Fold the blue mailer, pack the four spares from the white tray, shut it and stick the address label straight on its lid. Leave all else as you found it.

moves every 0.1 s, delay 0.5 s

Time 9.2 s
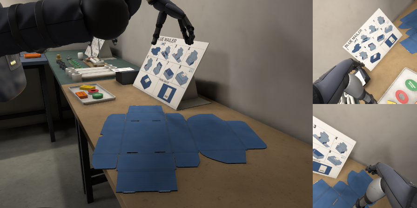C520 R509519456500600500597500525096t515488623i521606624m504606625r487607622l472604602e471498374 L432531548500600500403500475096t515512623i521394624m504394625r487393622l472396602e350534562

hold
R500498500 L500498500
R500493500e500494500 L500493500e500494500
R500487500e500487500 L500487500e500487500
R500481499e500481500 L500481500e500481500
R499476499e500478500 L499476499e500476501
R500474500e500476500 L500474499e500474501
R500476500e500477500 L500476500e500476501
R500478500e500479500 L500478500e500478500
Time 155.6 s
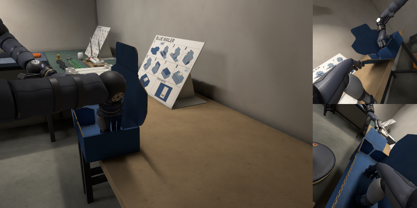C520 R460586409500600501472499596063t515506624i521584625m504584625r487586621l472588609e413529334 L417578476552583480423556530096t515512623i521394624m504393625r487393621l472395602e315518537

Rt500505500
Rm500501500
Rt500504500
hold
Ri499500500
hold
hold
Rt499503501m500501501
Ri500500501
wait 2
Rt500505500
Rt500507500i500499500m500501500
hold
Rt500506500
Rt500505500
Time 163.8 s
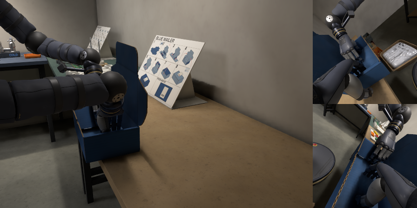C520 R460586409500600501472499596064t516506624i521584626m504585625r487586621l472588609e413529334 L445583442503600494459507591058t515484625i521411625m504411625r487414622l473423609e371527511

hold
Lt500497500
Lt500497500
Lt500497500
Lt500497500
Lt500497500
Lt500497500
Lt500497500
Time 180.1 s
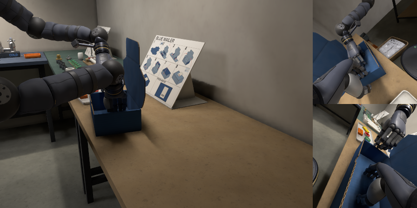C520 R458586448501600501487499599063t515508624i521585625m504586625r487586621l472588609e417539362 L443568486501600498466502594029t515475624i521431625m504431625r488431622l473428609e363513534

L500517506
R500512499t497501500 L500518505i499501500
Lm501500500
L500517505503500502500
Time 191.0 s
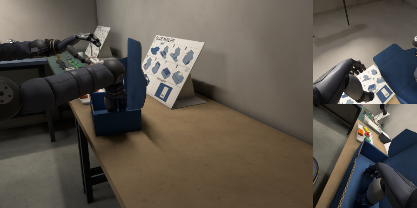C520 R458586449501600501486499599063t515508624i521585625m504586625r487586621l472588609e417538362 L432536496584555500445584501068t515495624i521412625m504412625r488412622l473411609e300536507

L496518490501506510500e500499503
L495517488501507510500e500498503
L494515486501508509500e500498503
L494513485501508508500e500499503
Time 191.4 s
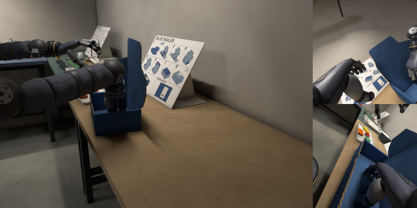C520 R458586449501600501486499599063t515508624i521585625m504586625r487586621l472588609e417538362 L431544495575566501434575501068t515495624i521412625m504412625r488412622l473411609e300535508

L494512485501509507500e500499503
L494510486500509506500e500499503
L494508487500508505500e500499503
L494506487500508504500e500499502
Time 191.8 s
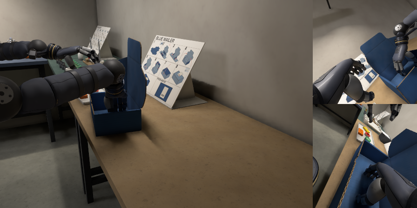C520 R458586449501600500486500599063t515508625i521585625m504586625r487586621l472588609e417538362 L427552490564576496424564508068t515495624i521412625m504412625r488412622l473411609e300535509

L495505488500507503500e500499502
L497503491499506502500e500499502
Rt502502500 L498503493499505502500e501500501
L499502495500503502500e500500501
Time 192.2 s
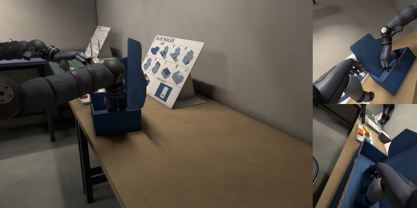C520 R458586449501600500486500599063t515508625i521585625m504586625r487586621l472588609e417538362 L424556483556582489420557519068t515495624i521412625m504412625r488412622l473411609e300534510

Rm498503502 L500501497500502501500e500500501
hold
hold
R500489497500501501500t502500500i500503500m498505501r500502500l500502500 Lt500497500i500502500m500502500r500502500l499500500
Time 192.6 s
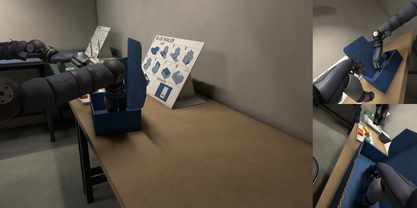C520 R458586449501600500486500599062t515508625i521585625m504586625r487586621l472588609e417538362 L421558478552584483420554527068t515495624i521412625m504412625r488412622l473411609e300534510

R501466495501502501500t502499500m498506501 Lt500494500i500503500m500501500
R504451492505503501500t499497500m501502499 Lt500497500i500502500m500502500
R503452484508504501500m502499499 L501500498500501501500
R505460473511505501500m502498499 L509501493503503506500t500501500l500499499
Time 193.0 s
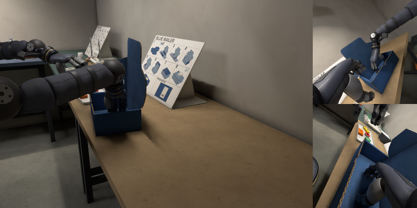C520 R458586449501600501486499599063t515508624i521585625m504586625r487586621l472588609e417538362 L420558477550585482421553529068t515495624i521412625m504412625r488412622l473411609e300534510

R510469465512505501500t499499500e487494467 L520502488506506511500
R515483457512503501500m500499500e484493466 L527502485508508514500
R518493452512502501500e484492466 L527502485508508514500l500499500
R518497449512501501500e484491468 L526502486507508514500l500499500
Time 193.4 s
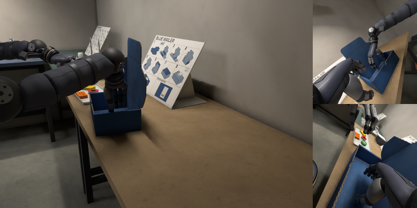C520 R459572446499600505489495599067t516507624i521588625m503590626r487588621l472590609e418536356 L421558477550585482420553529062t515491624i521414625m504413625r488413622l473413610e301534511

R517497449511501501500e485492474 L525502485507508514500
R517498450511501500500 L525502485508508514500l499498499
R517499450511501500500 L526503485508508514500l499498499
R518499450511501501500 L527509484507508512500
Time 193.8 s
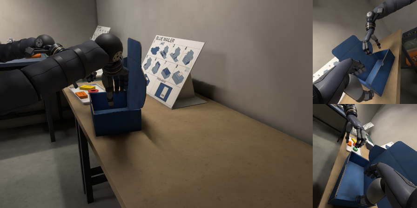C520 R463560431499597523495477597068t515506625i521588625m504589625r487588621l472590609e412533341 L429560472534593486416537540063t515492624i521414625m504414625r488413622l474416610e321540510

R516498454510501501500 L528517481505507510500l500499500e547489491
R510499472506500500500 L527528481503506506500l500499500e536490493
R503500491502500500500 L525536483501505502500e525494489
L518539487500504500500l499498499
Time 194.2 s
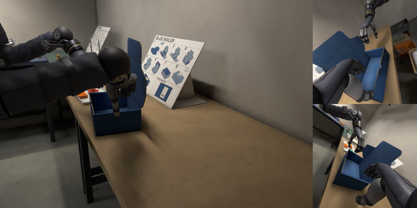C520 R471559410499592539496461592068t515506625i521588625m504588625r487588621l472590609e406530331 L439561466512599494416514553063t515492624i521414625m504414625r488413622l473415610e346539509

L512537491l499498499
L506532496499501499500
L501525499l500499500
L500518500500500499500l500499500
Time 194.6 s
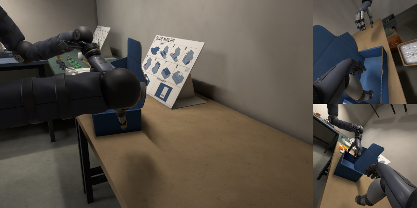C520 R477558395499586550497449586068t515506625i521588625m504588625r487588621l472590609e406529329 L450570459499600500422499562063t515492624i521414625m504414625r488413622l474415610e362536505

L499514500
R500500500 L498513501l499498499
hold
Lm500498501l499496499
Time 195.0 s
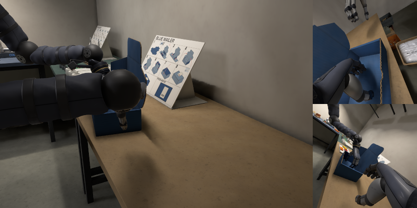C520 R476558395499586550498450586068t515506625i521588625m504588625r487588621l472590609e406529329 L455585456499600500424499565063t515492624i521414625m504414625r488413622l474417611e364536500

Li500497501l500499500
Lt500498501
Li500496500m499497501l499498499
Li500495500m499497501l499498499
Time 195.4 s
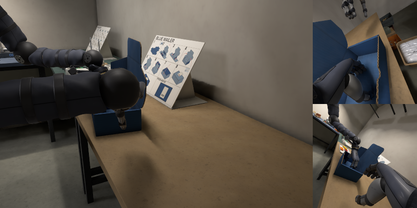C520 R476557395499586550498450586068t515506625i521588625m504588625r487588621l472590609e406529329 L456586455501600499424501564062t515493624i521416625m504416625r488413622l474416611e364536499

R503502501 Lm499497501l500498499
Lm500496501l500499500
Lt501498500i500495500l500499500
Lt501497500
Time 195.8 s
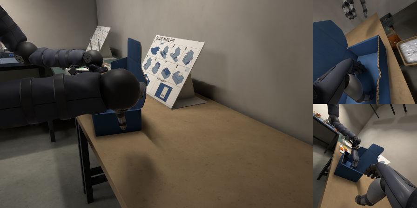C520 R476558395499586550498450586068t515506625i521588625m504588625r487588621l472590609e406529329 L456586455501600499424501565062t515493624i521417626m504416625r488413622l473415611e364536500

Lm500496501l499498499
R514501504500499501500 Lm500496501
R535501510500497501500
R551501515500495500500 Ll500499500
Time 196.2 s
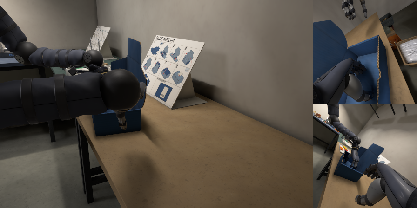C520 R476558395499586550498450586068t515506625i521588625m504588625r487588621l472590609e406529329 L456586455501600500424501565062t515493624i521415625m504415625r488413622l474416611e365536500

R556502518500495500500 Lm500496502l499495498
R546502524499496500500
R530502533499496500500 Lt501497501
R512503537 Ll500499500
R497504535500499499500 Li500501500m499494502
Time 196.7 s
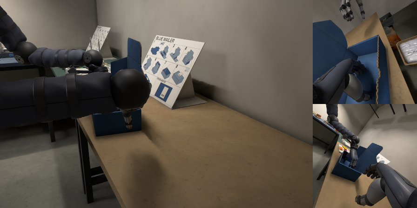C520 R485558398497586550495449586068t515506625i521588625m504588625r487588621l472590609e419527337 L455586455501600500424501565063t515492624i521414625m504415625r488413622l474417611e364536500

R487503523 Lt500497500i499500500m499496501l499496499
R484501506 Lt500493500i500503500m499500500
R483501494501502501500 Lt501487499i500506500m500502500
R482502491501504501500 Lt501484499i500508500m500503500
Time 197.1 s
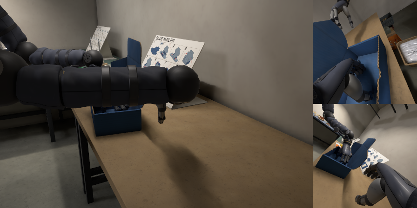C520 R501558410493586550489450586068t515506625i521588625m504588625r487588621l472590609e435523351 L456586455501600500424501565065t515493624i521411625m504416625r488413622l474416611e364536500

R481502493501506500500 Lt501485499i500507500
R479502495502507500500i501500500 Lt501488499m500501500
R477503498503508500500 Lt500494500
R476503502503510500500 Lt500499500i500503500m500499500
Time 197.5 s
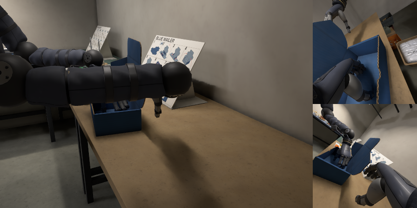C520 R495559417494587550489450586068t515506625i521588625m504588625r487588621l472590609e428528349 L456586455500600500424500565064t515493625i521412625m504416625r488413622l473412610e365536499

R474503507503512500500 Lt500501500i500502500
R472503513503513500500 Lt500502500
R473503521503514500500 Lt500502501m500498501
R477501528503515500500i502503501 Lt500503501i500500501
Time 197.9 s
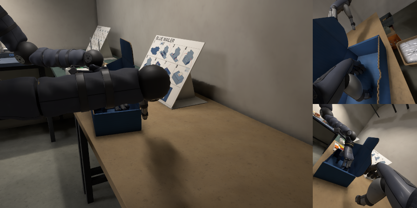C520 R486559414499585552497448585068t515506625i521588625m504588625r487588621l472590609e415532342 L456586455500600500424501565055t515486624i521415625m504417625r488413622l473412610e365536499

R481500533504515499500i502504501
R484500535504514499500i502504500
R486502536503513499500i501504500 Lm500498500
R488504536502512499500 Lt500504500m500498500
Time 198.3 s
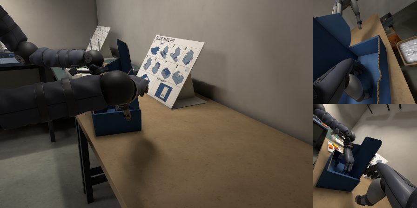C520 R475560417509583555513444582066t515506625i520586625m504588625r487588621l472590609e397538339 L456586455500600499424501565055t515487623i521416625m504418624r488413622l473412610e365536499

R492503528502508499500i499500500
R498502514501504500500i499498500
R505501495499498501500
R512500475498491501500m500501500
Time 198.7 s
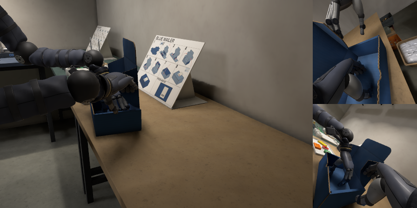C520 R467560429522580556530440574067t515506625i522588626m504587625r487588621l472590609e383542346 L456586455501600499424501565055t515486624i520416626m504417625r488413622l473412610e365536499

R517499463497486501500
R519500461496484502500
R520501466496484502500
R523501471497484501500i500500499 Lt500504501i501499500
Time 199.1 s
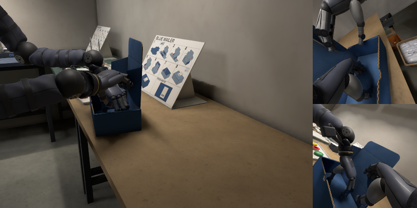C520 R464560438528579555536438570068t515506625i521589626m504588625r487588621l472590609e379544351 L456586455501600499424501565056t515486624i520416626m504415625r488413622l473412610e365536499

R519500479497487501500
R511500490
hold
R500501501500500500500
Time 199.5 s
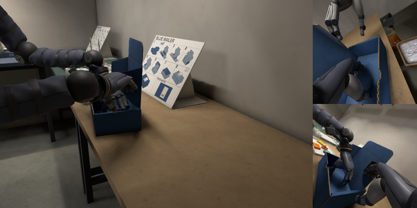C520 R470560423516582556522442579068t515506625i521588626m504588625r487588621l472590609e394538338 L456586455501600499424501564056t515487624i520416626m504415625r488413622l473412610e364536499

hold
hold
R483495489497506501500 L495490504
R465489477493512502500e454491469 L493468505500499501500
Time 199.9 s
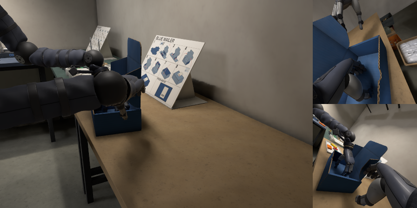C520 R476560416507583555511445583068t515506625i521588625m504588625r487588621l472590609e402535337 L456586455500600499424501564056t515487624i521416625m504415625r488413622l473412610e365536499

R460484473490514502500e453484465 L490450507500496499500t500503500
R468482475488513503500e467480470 L481449512500494499500i500499500m500499500
R483484480486511505500e487481477 L476456520500492499500
R495487484485510506500 L473465527499492499500
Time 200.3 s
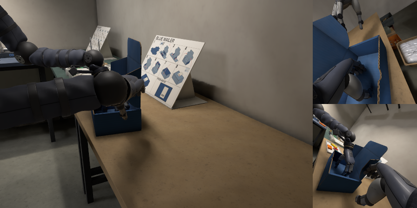C520 R475560416507583555512445583068t515506625i521588625m504588625r487588621l472590609e398535334 L456586455500600500424500564058t515487624i521415626m504415625r488413622l473412610e364536500

R501489486485509507500 L470478535498492499500
R500489487486509507500 L467487540498493498500
R499492491491506504500 L465492543498494497500
L467491544498495496500
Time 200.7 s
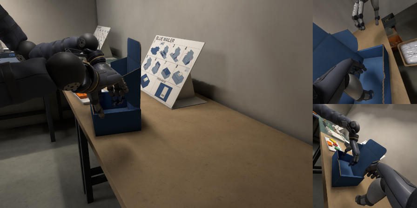C520 R460553404513591538530459586068t515506625i521588625m504588625r487588621l472590609e384527321 L450567459501600500420501560062t515492625i521415626m504415625r488413622l473412610e359536507

L474489546497496495500
L482487549497498495500
L488485551497499495500e470480524
L492484547497499496500e477481520
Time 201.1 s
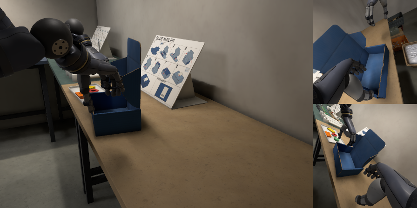C520 R460549397508598517545481588068t515506625i521588625m504588625r487588621l472590609e389523317 L437558474504600497413505550063t515492625i521414626m504414625r488413622l473412610e342535518

L496489530498500497500e487488512
hold
hold
hold
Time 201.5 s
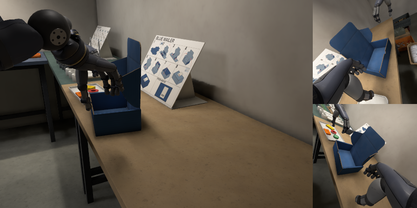C520 R460549396508598516545482587068t515506625i521588625m504588625r487588621l472590609e389523317 L426552494512599494412513545063t515492625i521414626m504414625r488413622l473412610e325527530

hold
L499500500
R498500501 L498500500
R498500500 L498500499
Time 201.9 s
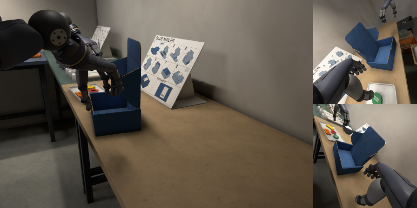C520 R460549397508598516545482587068t515506625i521588625m504588625r487588621l472590609e389523317 L425549505516598491412518545063t515492625i521414626m504414625r488413622l473412610e321524533

hold
hold
hold
R500500501 L499500501 B500500499
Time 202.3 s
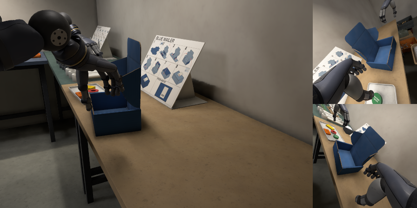C520 R460549397508598516545482587068t515506625i521588625m504588625r487588621l472590609e389523317 L425549504516598492412518545063t515492625i521414626m504414625r488413622l473412610e321524533

R500500503500499500500 L498500502500499500500 B500500496
R500500504 L497500503 B500500491
R501500504500499500500 L497500503500499500500 B500500487
R501500505500499500500 L496500503500499500500 B500500483
R501500508500498500500 L494500505500498500500 B500500481
